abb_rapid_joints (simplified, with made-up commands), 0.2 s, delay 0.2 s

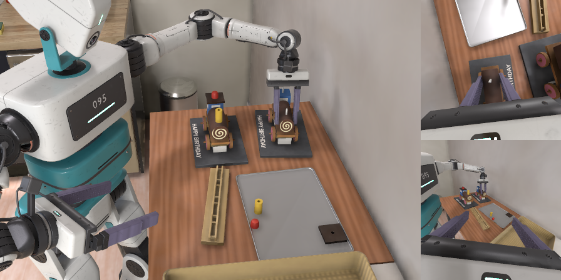R joints 28 50 15 112 -61 92 -35, 400 -222 319, 21 91 -35, 98 -21 4, 128. L joints 94 80 -94 81 -75 82 -62, 460 496 96, 14 -25 -96, -88 -47 -1, 48. Torso joints 373. Base. Camera 846 -671 929, -40 69 -60, 87 49 -2
T_ROB_R: MoveAbsJ [28.3,49.8,15.4,112.3,-60.8,92.0,-34.9], v10, fine, tool0;
T_ROB_R: g_MoveTo 128.0;
T_ROB_L: MoveAbsJ [94.3,80.1,-93.9,80.8,-75.0,82.1,-62.0], v10, fine, tool0;
T_ROB_L: g_MoveTo 47.7;
Set_torso [372.8];
Set_base [0.0,0.0,0.0];

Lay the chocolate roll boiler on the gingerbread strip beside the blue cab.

T_ROB_L: MoveAbsJ [94.3,79.9,-93.9,80.5,-74.9,82.3,-62.0], v10, fine, tool0;
T_ROB_L: g_MoveTo 62.7;
